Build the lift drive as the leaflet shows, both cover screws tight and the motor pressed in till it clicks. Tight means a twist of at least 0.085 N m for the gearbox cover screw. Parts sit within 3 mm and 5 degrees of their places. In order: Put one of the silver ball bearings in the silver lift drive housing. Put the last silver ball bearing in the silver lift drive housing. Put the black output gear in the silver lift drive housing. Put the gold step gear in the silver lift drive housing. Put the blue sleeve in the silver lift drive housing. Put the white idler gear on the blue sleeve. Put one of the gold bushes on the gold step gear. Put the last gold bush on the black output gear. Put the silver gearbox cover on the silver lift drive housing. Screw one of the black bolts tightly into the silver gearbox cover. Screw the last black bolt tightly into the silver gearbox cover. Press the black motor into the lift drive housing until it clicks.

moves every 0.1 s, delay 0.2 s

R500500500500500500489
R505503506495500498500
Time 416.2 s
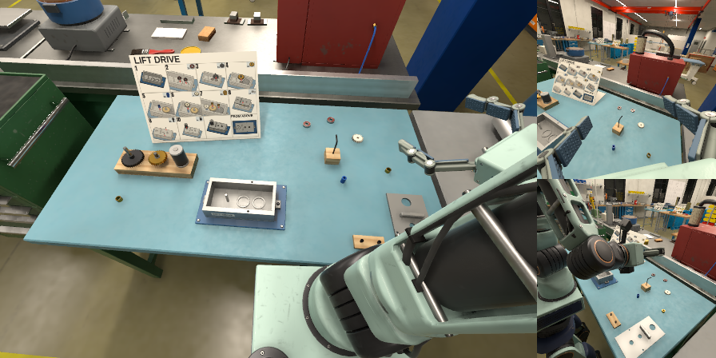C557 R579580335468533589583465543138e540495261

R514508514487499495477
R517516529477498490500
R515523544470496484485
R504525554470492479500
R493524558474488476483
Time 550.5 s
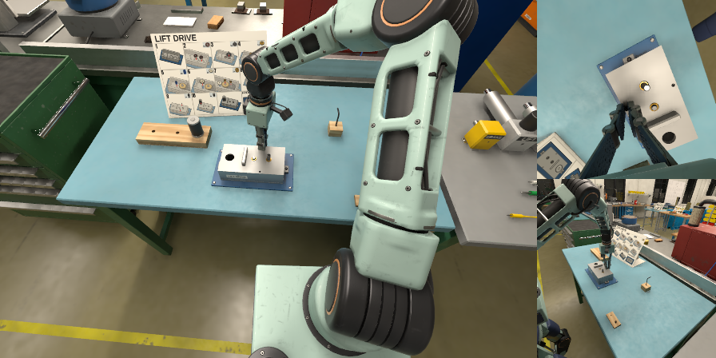C557 R494649384500600501452501412009e543529330

R501501499500557499500e483492495
R501501499500557500500
R501501499500557500500
R501501499500556500500
R501501499500557500500
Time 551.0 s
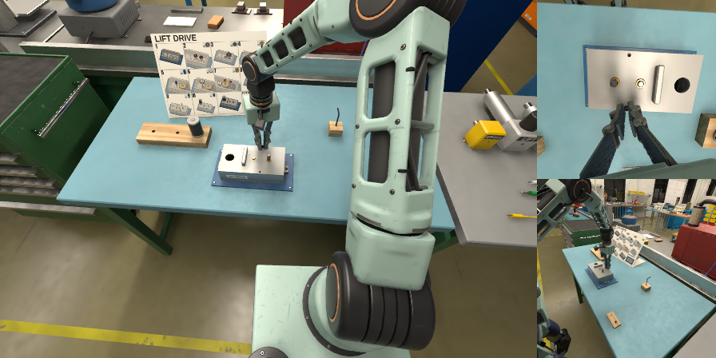C557 R494649384500600501400500497009e533525327

R501501499500557500500
R501501499500557500500e483496495
R501501499500557500500
R501501499500556500500
R500502499500556500500
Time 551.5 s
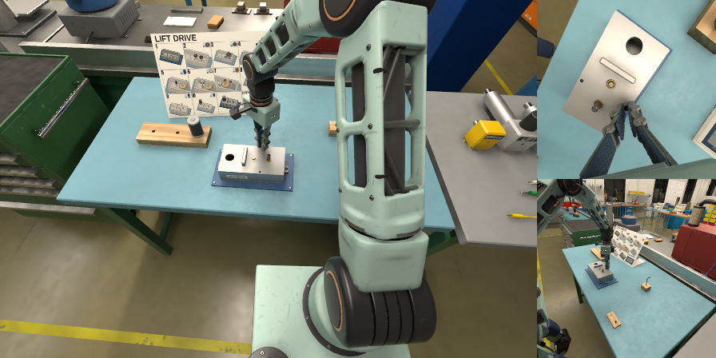C557 R495649384500600501448499585009e524522324

R500502499500557500500
R500502500500556500500e484499495
R500502500500554499500
R500502500500533499500
hold
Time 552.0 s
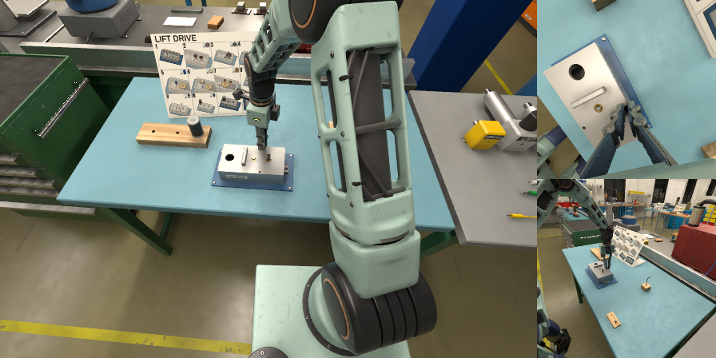C557 R494649384500600501548499588009e514521321

R500502500500502500500
hold
R500502500500500500514
R500502500500499500508
hold
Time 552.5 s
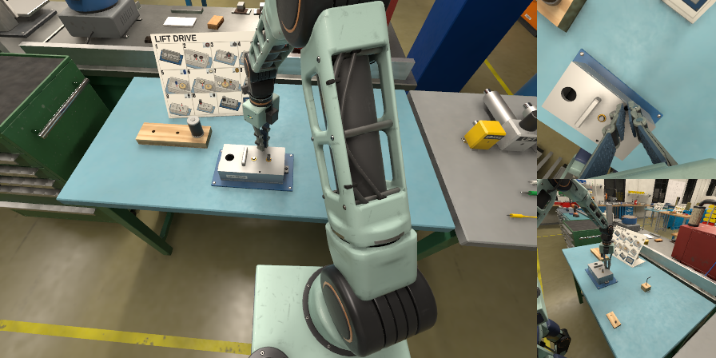C557 R494649384501600501564499577009e513521321

hold
R500502500500495500500
R500502499500476500500
R500502499500455500500
R501502500500445500500
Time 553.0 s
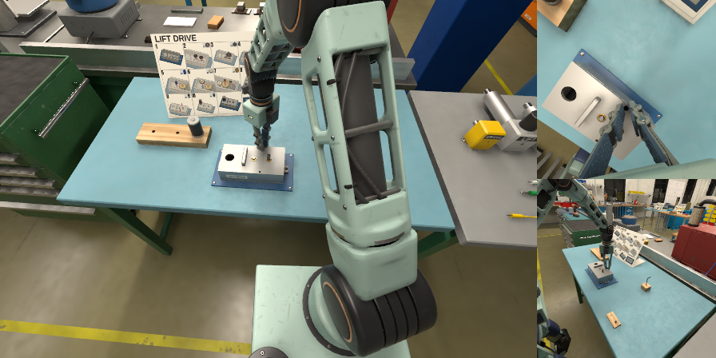C557 R495649384500600501559499581016e514521321

R501502500500443500500e520502507
R500502500500443500500
R500502500500443500500
R500502500500444500500
R500502500500444500500e519506507
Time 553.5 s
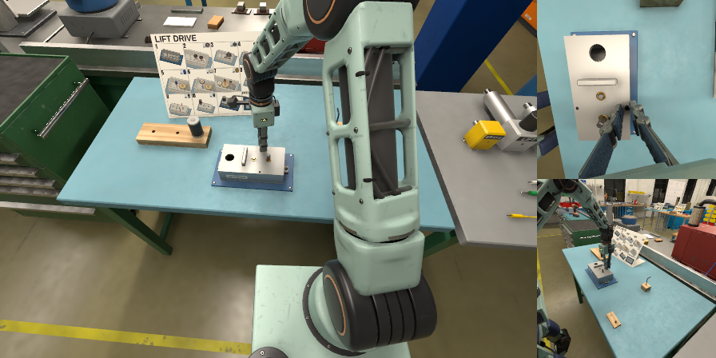C557 R494649384501600501463499593017e524522324

R500502499500444500500
R500502500500444500500
R500502500500443500500
R500502500499443500500
R500502500499445500500e519510508
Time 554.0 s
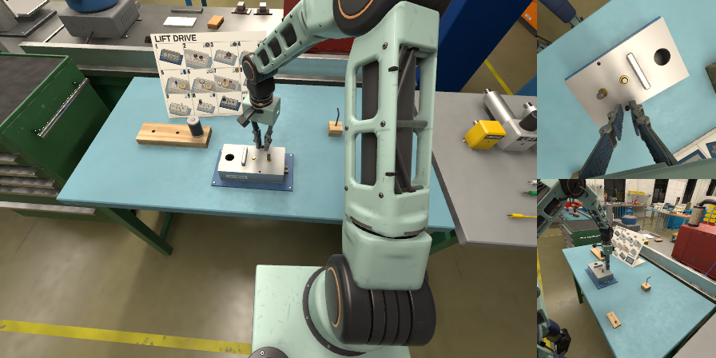C557 R494649384501600502401500514017e533525327

R500502500500444500500
R500501500500444500500
R500501500500444500500e518512507
R500501501500444500500
R500501500500443500500
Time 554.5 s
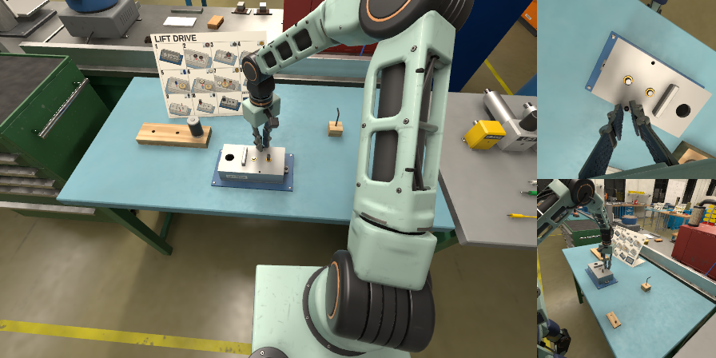C557 R495649384501600501438501422017e543530330

R500501500500443500500
R501501500500445500500e517514506
R500501500500445500500
R500501501500444500500
R500501501500444500500
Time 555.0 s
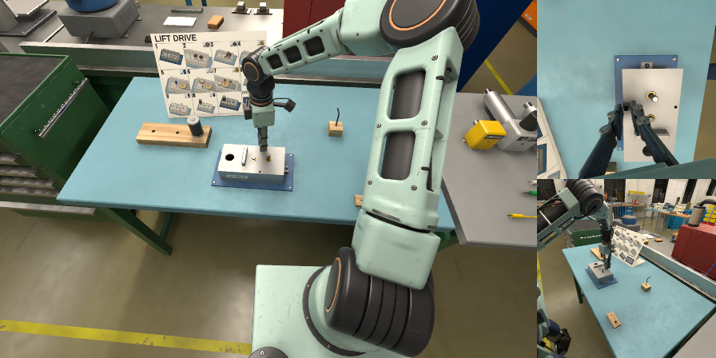C557 R495649384501600501537501407017e552536333

R500501500500445500500e514515505
R500501499500445500500
R500501499500448500500
R500501500500467500500
hold
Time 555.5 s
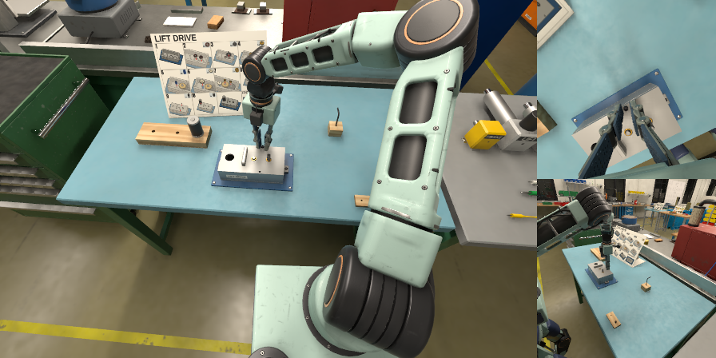C557 R494649384501600501599500484017e558543336

R500501500500499500500
R500501500500500500492
R500501500500500500492
R500501500500501500484
R501500500
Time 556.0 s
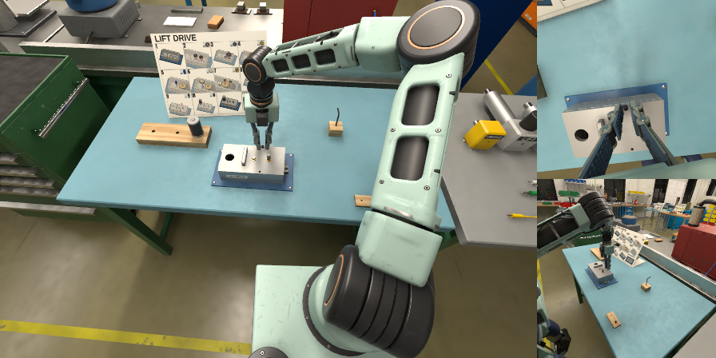C557 R495649384501600501600499505013e559544336

hold
hold
R501500500500504500500
R501500500500523500500e497496499
R501500500500544500500
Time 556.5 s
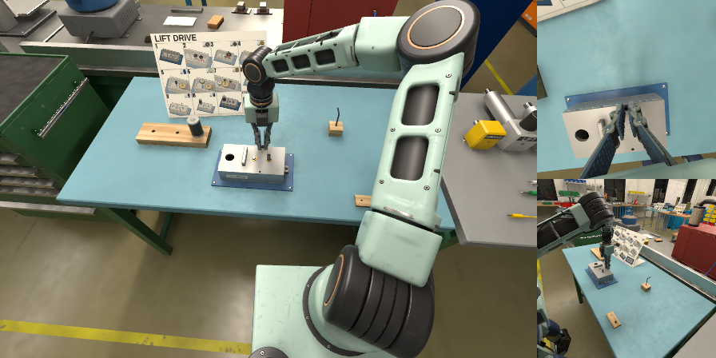C557 R494649384500600501600500504009e559544336

R501500500500555500500
R501500500500558499500e487486496
R501500500500558499500
R501500500500556500500
R501500500500557500500
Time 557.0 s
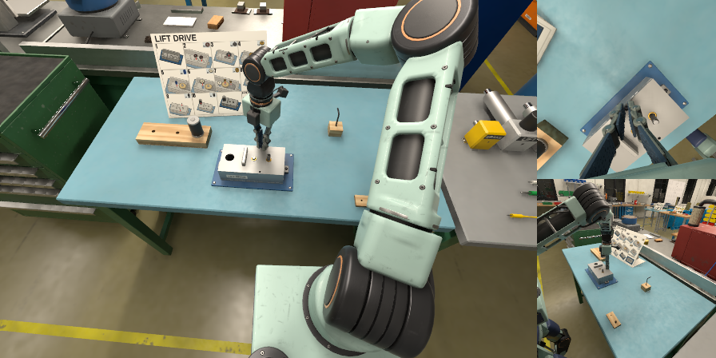C557 R494649384501600501569500428009e553538334

R501500500500558500500e485488495
R501500499500557500500
R501501499500556500500
R501501499500557499500
R501501499500557499500e483490495
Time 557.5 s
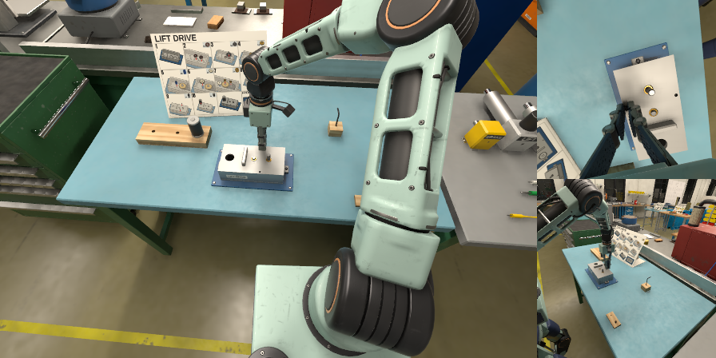C557 R494649384500600501472501404009e545531331

R501501499500558500500
R501501499500556500500
R501501499500556499500
R501501499500557499500
R501501499500556500500e483495495
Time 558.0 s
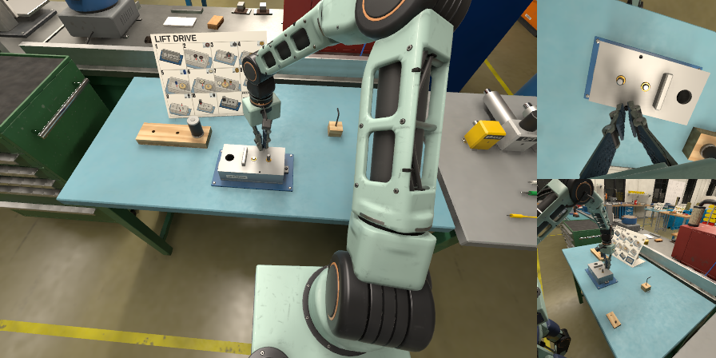C557 R494649384500600501403501477009e535526328

R501501499500557500500
R501501499500557500500
R501501499500556500500
R501501499500556499500
R500502499499556499500e482498496
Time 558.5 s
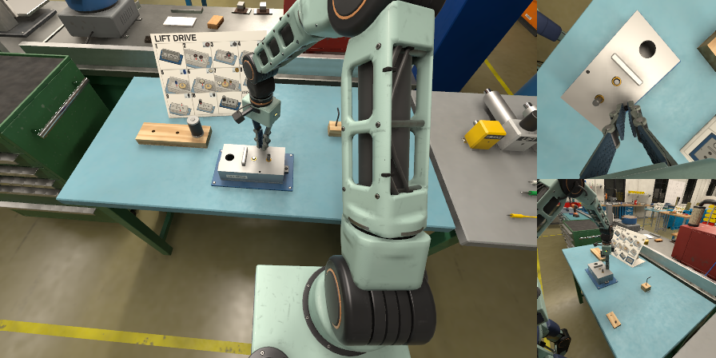C557 R494649384500600502432499573009e526522324

R500502499499557500500
R500502499500556500500
R500502499500556499500
R500502500500553499500
R500502500500533500500
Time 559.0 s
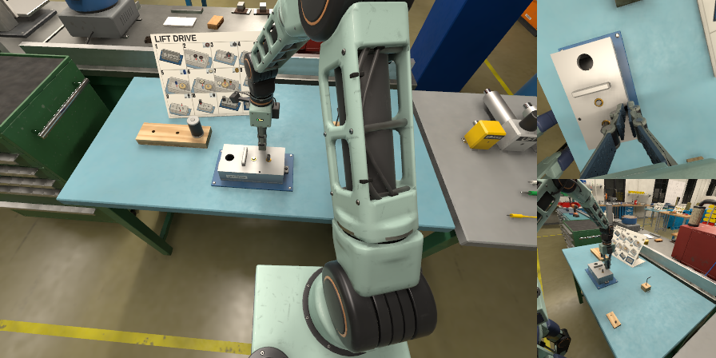C557 R494649384500600501529499596008e516521321

R500502500500512500500
hold
hold
R500502500500500500514
R500502500500500500509
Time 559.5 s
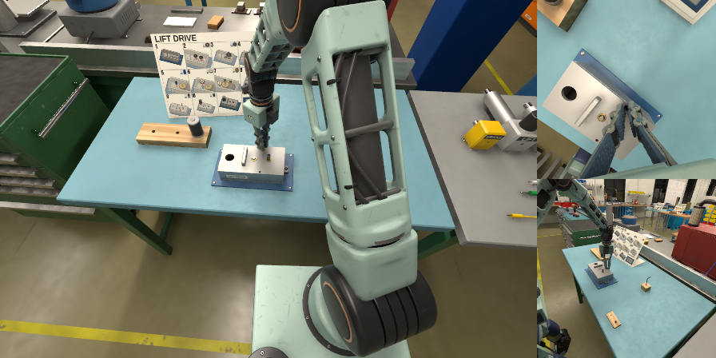C557 R495649384500600501564499577009e513521320

hold
hold
hold
hold
R499502499500476499500e509501504
R499502499500453499500
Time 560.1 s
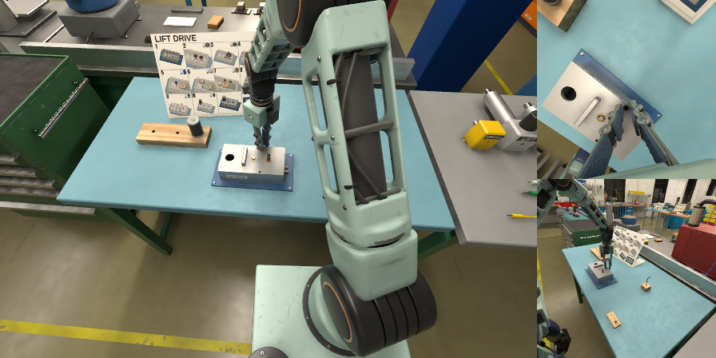C557 R495649384500600501564499577018e513521320

R501502500500445500500
R501503500499444500500
R501502500499443500500
R501502500500447500500
R501502500500467500482
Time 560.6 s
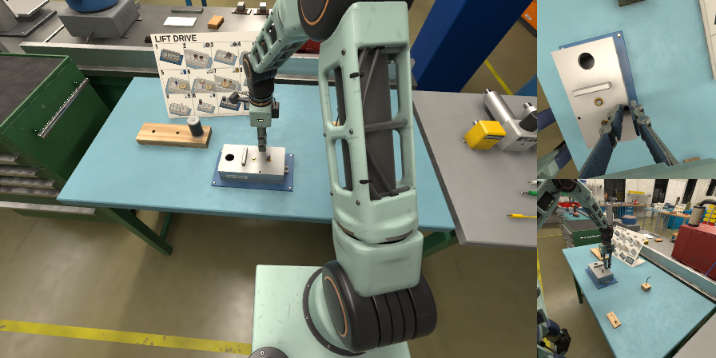C557 R494649384501600501484499599018e522522324

R500502500500488500500
hold
hold
hold
hold
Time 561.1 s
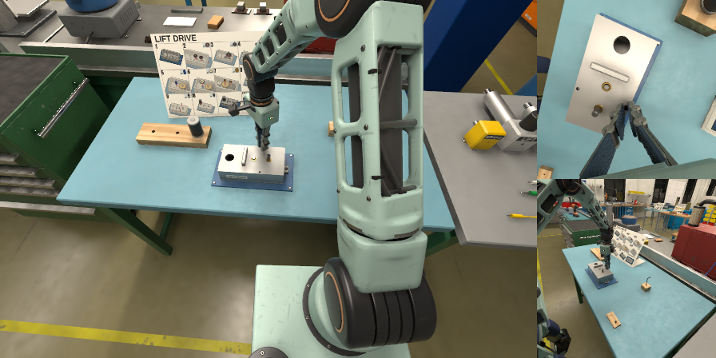C557 R495649384500600501446499584009e525522324

R500501499500513500500
R500501499500535500500e491499497
R500502499500551500500
R500502499500556500500
R500502499499556500500
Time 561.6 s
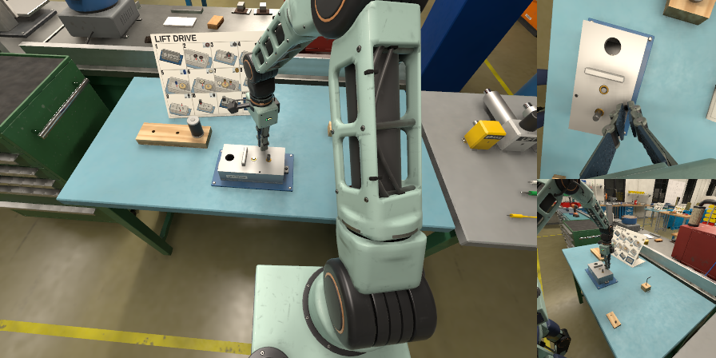C557 R495649384500600501477499597009e521521323

R500502500499556500500
R500502500500545499500e486501497
R500502500500524499500
hold
hold
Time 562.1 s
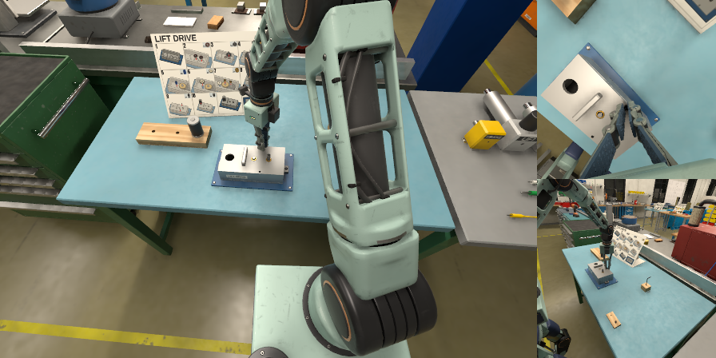C557 R495648384501600501561499579009e514521321

R500498500
R500495500
hold
R500494500
hold
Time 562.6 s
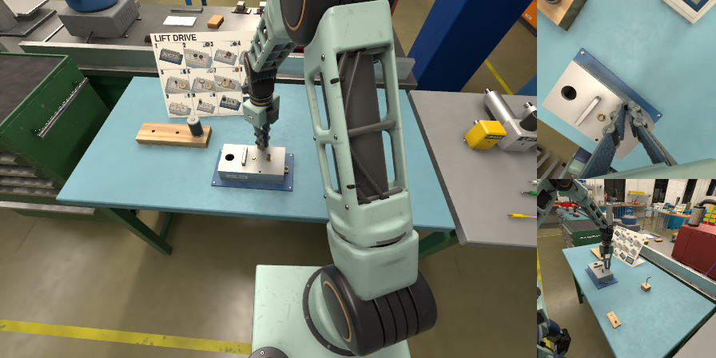C557 R495648384501600501564499577009e514521320

hold
R500498500
R500502500501500500514
R500502500501500500509
hold
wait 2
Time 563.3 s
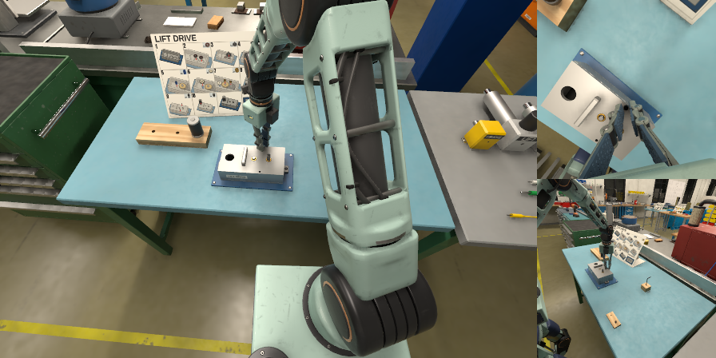C557 R495648384501600502564498577018e514521320

hold
R499497500
R501491500499498500504
R511485500500491500500
R524483500500482500500
R541488496500469500500
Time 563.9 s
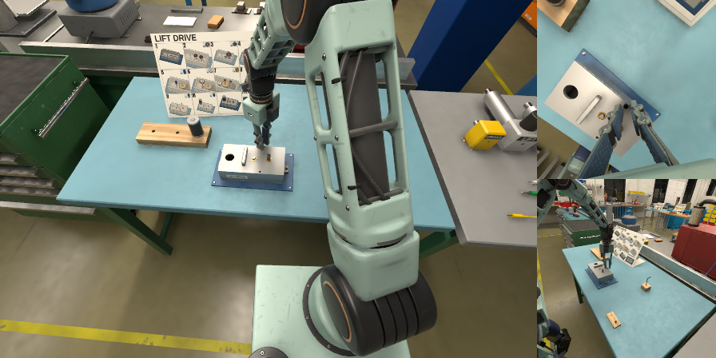C557 R497645384501600501559498581022e516519319

R554495490499458500500
R559501482499454500500
R560503476500451500503
R558505471500451500500
R557506469499451500503e541492484
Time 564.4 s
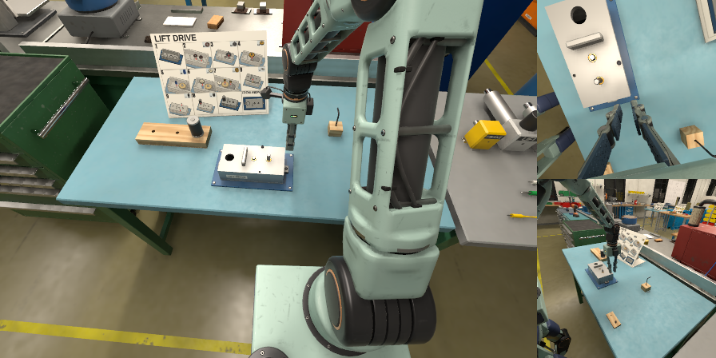C557 R524642377501600502489499599023e534512313

R557508467499451499500e541494483
R556509467499451499500
R554508466499452500500
R555508465499451500500
R555509466499452500500
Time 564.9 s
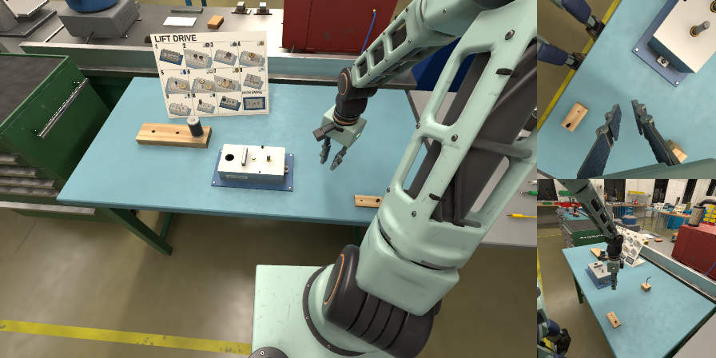C557 R554647359501600501415500552026e555509303

R555510466500452500505
R551512467500454500500
R547515471500457499500
R536515478499466499497
R522512487499478499500
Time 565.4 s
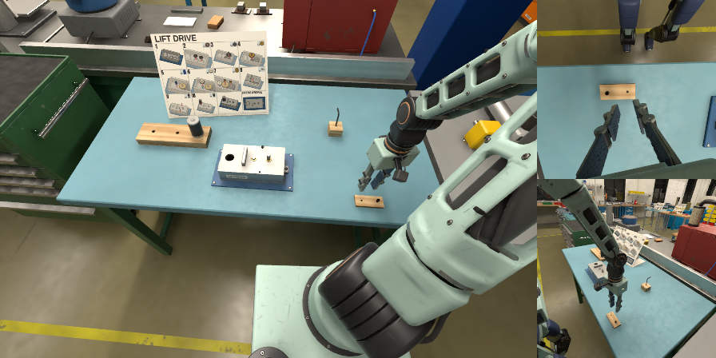C557 R582653341500600501405501469031e575511291

R510506494500489499500
R503502499
hold
hold
hold
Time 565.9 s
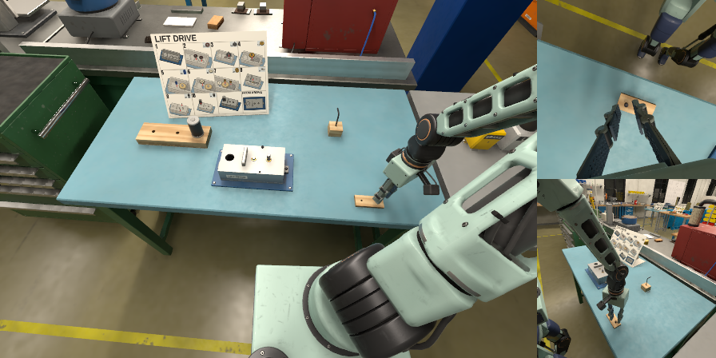C557 R588656337501600501414501450028e580514289

hold
R500503500e504503501
R500507500e505505503
R501511500e505507507
R501512500e504507508
R500510500e503506507
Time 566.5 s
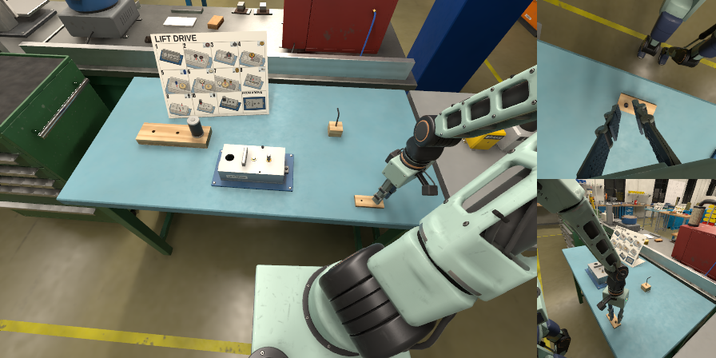C557 R588658338501600501413501450028e581515290

R500506500e502504504
hold
hold
hold
R500500500500500500472
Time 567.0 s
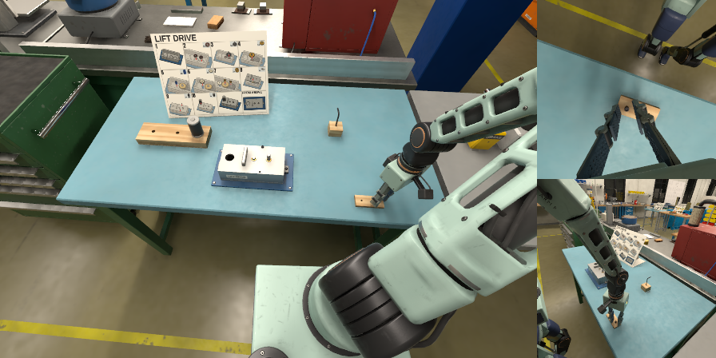C557 R588662337501600501413501450028e583517292

hold
hold
hold
hold
hold
hold
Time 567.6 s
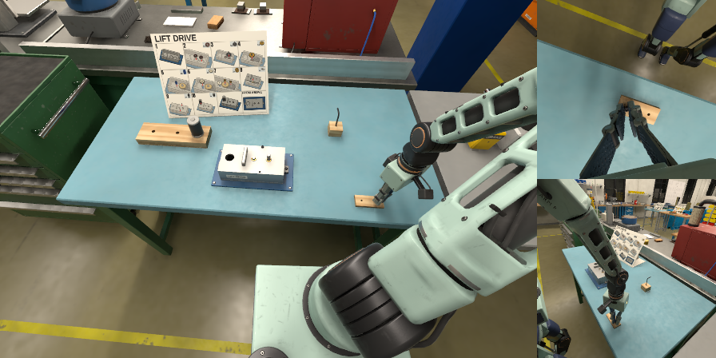C557 R588662338501600501413501450009e583517292

hold
R500498500
R499495500
R496490500499497500500
R491486501499493500500
R477483505500482500500
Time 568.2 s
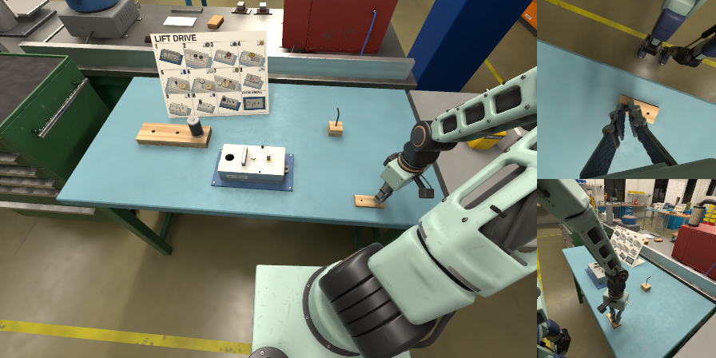C557 R588660337501600500414501449009e581516291

R464482508500470500500
R452483510500460500500
R446485511500455501500
R443487511499452501500
R442486512499452501500e496501508
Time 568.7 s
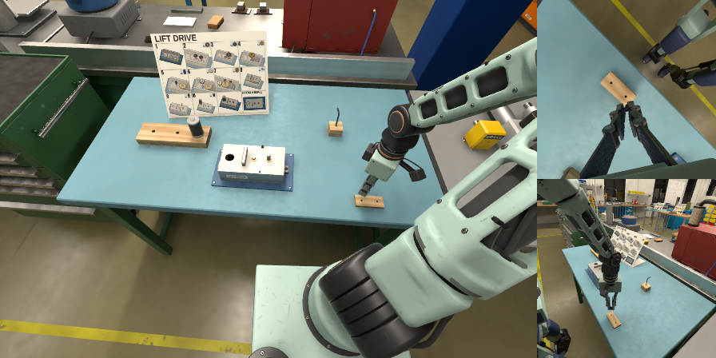C557 R567651342502600501457501410009e574510290

R441486512500452501500e498504511
R443486512500452501500
R443487512500452501500
R442487512500452501500
R442489512500452501500
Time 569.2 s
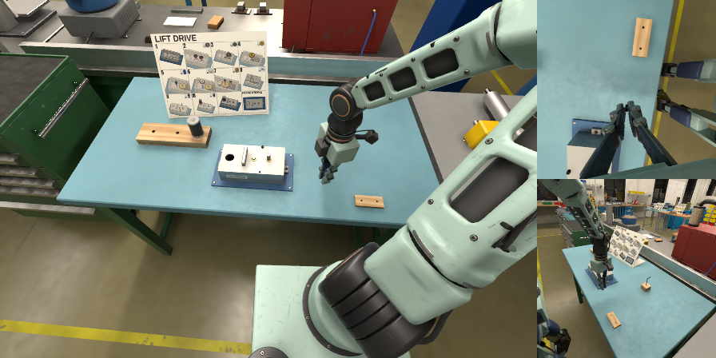C557 R536643349502600501546500411009e571512297

R441491512499452501500
R442495512499453501500
R443499511500454501500
R450504510501460501500e485526536
R460508508501469501500
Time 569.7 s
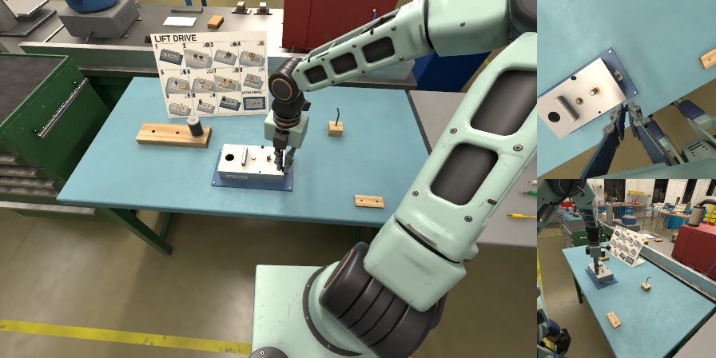C557 R504639355501600500598499481009e566522316

R477510505500481501500
R491509502500491501500
R498505500
hold
R500500500
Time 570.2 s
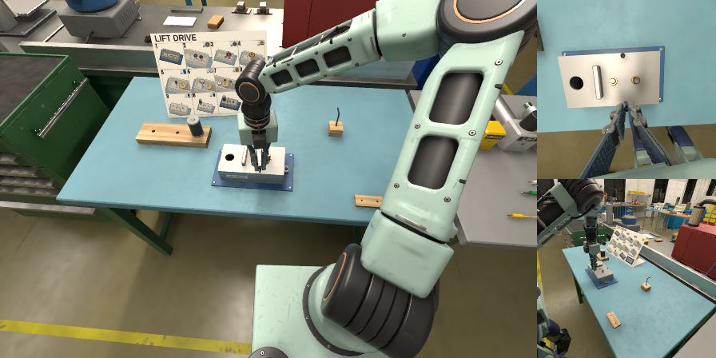C557 R492643358500600500599500513009e561530325

hold
hold
R500502502
R499504504
R499504503
R499503501
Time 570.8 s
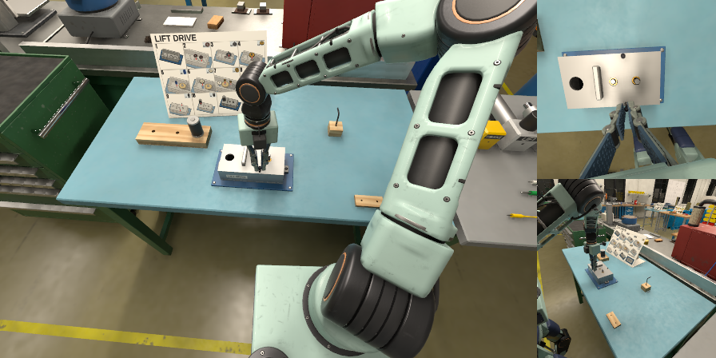C557 R492644359500600500599500513009e561531326

R500503500
R500503500
R500503500
R500503500
R500503500
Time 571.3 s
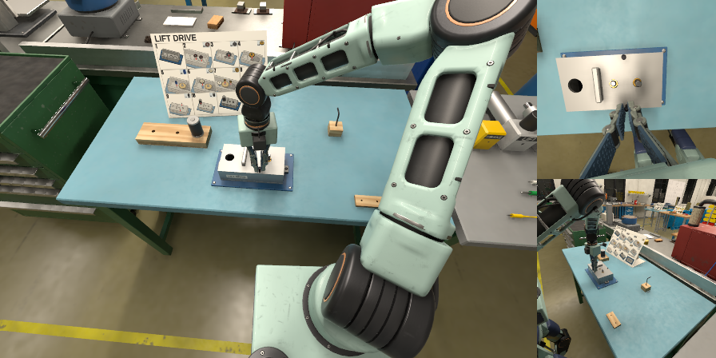C557 R492646359500600500599500513009e560532327

R500502500
hold
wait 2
R500501500
R500502501
R500503501
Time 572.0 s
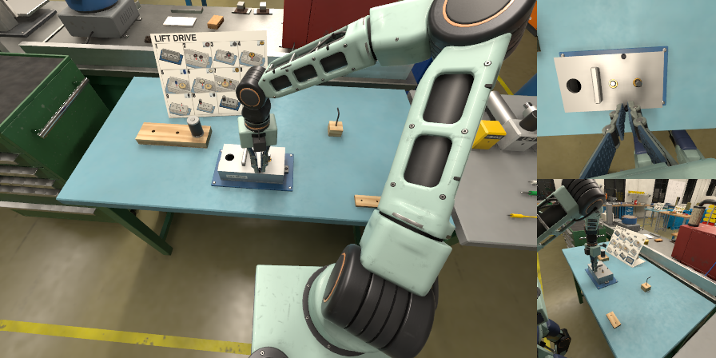C557 R492647359500600500599500513009e560532327

R500504500
R500504500
R500503500
R500501500
hold
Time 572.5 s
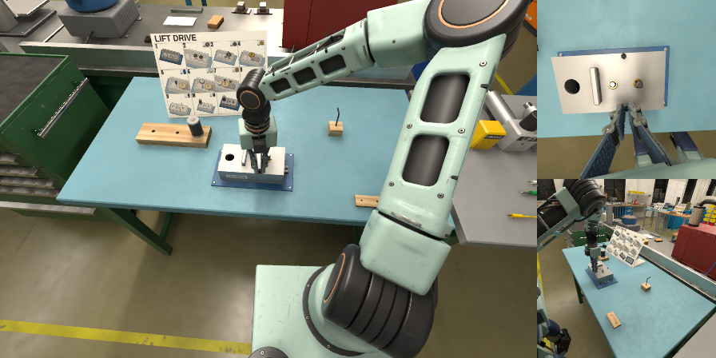C557 R492648359500600501599500513009e560533328

hold
R500501500500523500500
R500501500500546499500e487487495
R500501500500555499500
R500501500500556499500
R499501500501556500500e482485492
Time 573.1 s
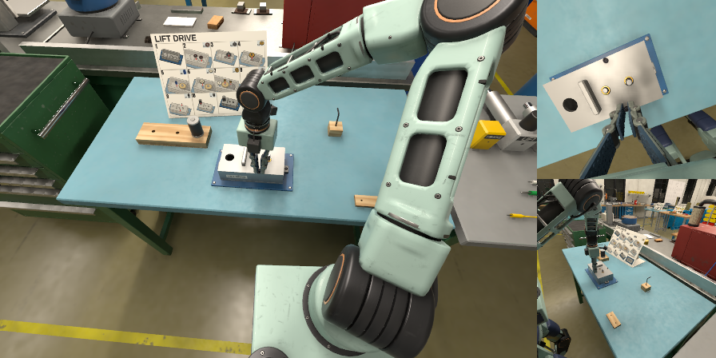C557 R492648359500600500591500459009e555528326

R499501500501556500500
R499501500500556500500
R499502500500556500500
R499502501500555499500
R498502501500556499500e481491494
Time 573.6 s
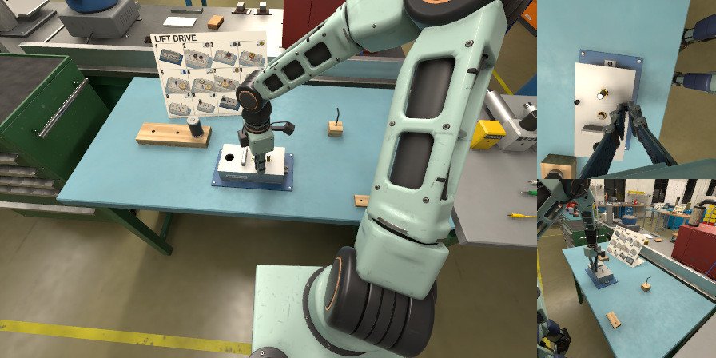C557 R492648359500600501511501401009e546520321

R499502501500555500500
R499502501501556500500
R499502501501556500500
R499502502501557500500
R499502502500556500500
